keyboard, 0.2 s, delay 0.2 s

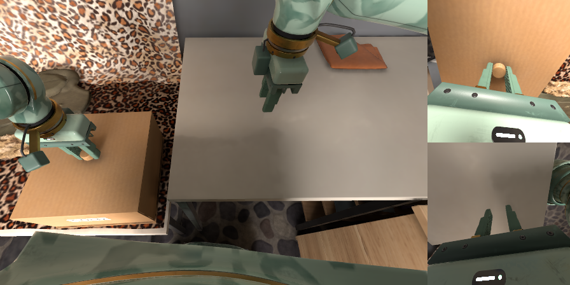R 112 303 280, -1 100 1, 3 1 -100, 31. L -299 402 201, 0 100 0, -100 0 -4, 27. Base. Head 5 60. Camera 558, 0 87 50, 100 0 0

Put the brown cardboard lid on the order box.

L> z28
